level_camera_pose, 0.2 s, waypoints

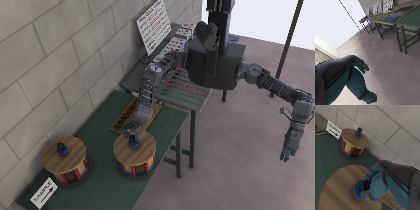R -205 1193 949, 11 99 -5, -89 12 44, 31, tips 16 23 124, 24 70 125, 6 69 126, -10 43 56. L 537 1151 794, 3 100 2, 43 -3 90, 71, tips 15 -4 124, 24 -90 125, 6 -89 125, -10 -41 66. Base. Camera 1434, -4 71 70, 100 6 0
R449798487511599495411512544031t500500500i500500500m500500500r500500500 L634788449503600502543497590071t500500500i500500500m500500500r500500500 B500500500

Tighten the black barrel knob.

R449798487512599496406513530038t500496500i500505500m500505500r500499500 L634788448503600502543497590071m499500500r500500499 B500501500
